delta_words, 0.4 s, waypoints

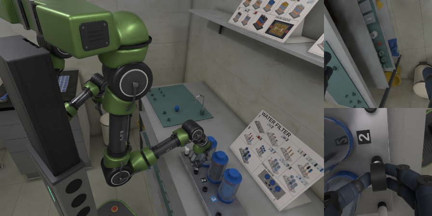R 208 776 669, -5 100 -1, -96 -5 -27, 12, tips 0 -14 144, 12 15 146, -12 15 146. L -292 717 1009, 40 90 18, -91 37 16, 126, tips 0 75 145, 12 -74 147, -12 -74 147. Base. Camera 883, 2 56 83, 100 -4 0

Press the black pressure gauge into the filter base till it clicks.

R down 12 tipaway 0 close 12t500518492i500483493m500483493 L right 0 B500500500
